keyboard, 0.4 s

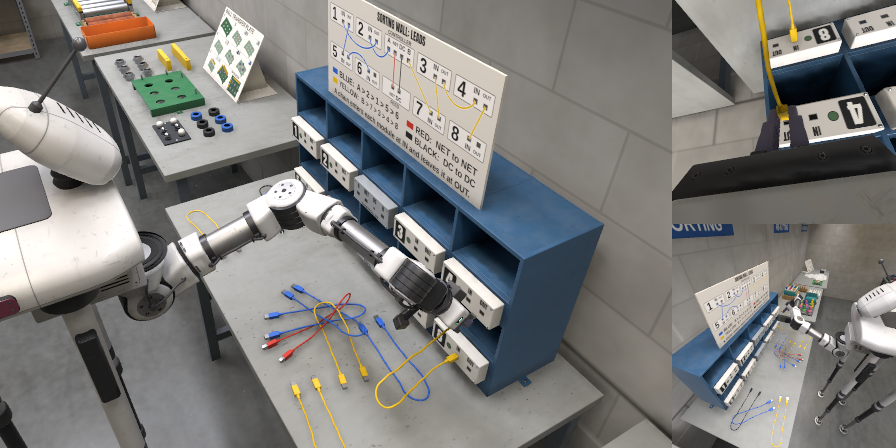R 266 898 820, 56 77 31, -49 1 87, 14. Base. Camera 1173, 0 62 78, 100 0 0

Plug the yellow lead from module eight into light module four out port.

> d2 w2 x14
